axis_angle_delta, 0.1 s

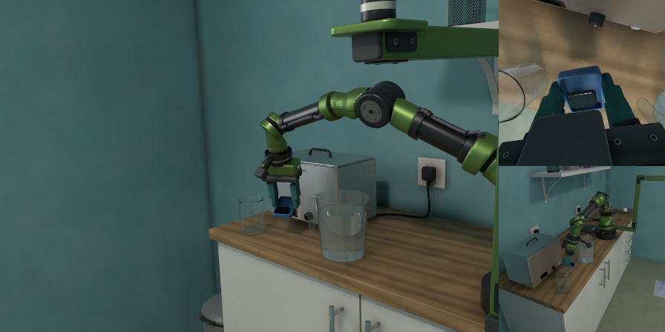R 602 -4 95, 12 -26 -96, -91 -42 0, 49. Camera -253 850 427, 75 -64 -19, -66 -75 -5

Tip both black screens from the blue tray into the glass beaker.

position: 0.6 1.4 2.7; rotation: -0.88 -0.41 0.26 9.4; gripper: 3.9
